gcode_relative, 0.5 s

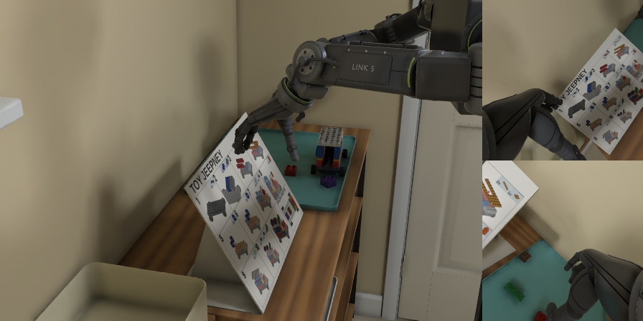R 451 -278 977, 0 0 -100, 99 -17 0, 40, tips 13 3 97, 13 75 98, 5 37 62, -8 34 55, -18 33 50. L 482 258 1119, 0 0 -100, -91 42 0, 81, tips 13 10 103, 18 -89 104, 3 -90 105, -11 -90 102, -24 -88 86. Base. Camera 465 1296 1570, 6 -91 -41, -100 -6 -1

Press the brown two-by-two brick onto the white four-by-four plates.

T1 G91 G1 X0.3 Y1.2 Z0.2 A0.0 B0.0 C0.0 S40.2
T2 G91 G1 X0.4 Y1.4 Z-0.5
M100 (base) -7.5 -6.9 -3.7
